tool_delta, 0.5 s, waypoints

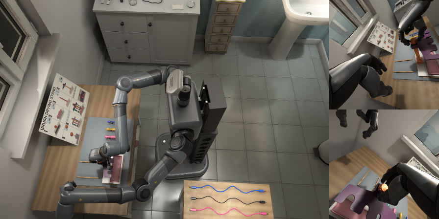R -382 1366 347, 0 100 1, -100 0 5, 29, tips 16 24 123, 26 71 124, 6 69 125, -13 41 57. L -476 1320 169, 1 100 1, 53 0 -85, 46, tips 17 -15 124, 26 -78 125, 6 -78 125, -13 -40 66. Base. Camera 1597, -1 90 44, 100 1 0

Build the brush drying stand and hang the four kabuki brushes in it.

R498498500500500378505t500498500i500502500m500503500r500500506 L500500500500500500501t500500500i500501500m500501500r500500499 B500500500
